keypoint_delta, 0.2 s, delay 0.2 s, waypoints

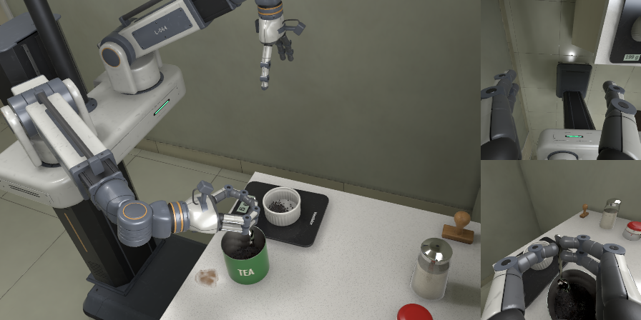R -57 661 630, 90 27 34, 34 4 -94, 1, tips 0 -12 131, 12 7 130, -12 6 131. L 16 583 1036, 1 100 0, -44 0 -90, 126, tips 0 75 145, 12 -74 147, -12 -74 147. Camera 827, -9 65 76, 99 13 0

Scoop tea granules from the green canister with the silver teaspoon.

R502529499498508499495507508t500505497i500499500m500499500 L501500500499500501499501501
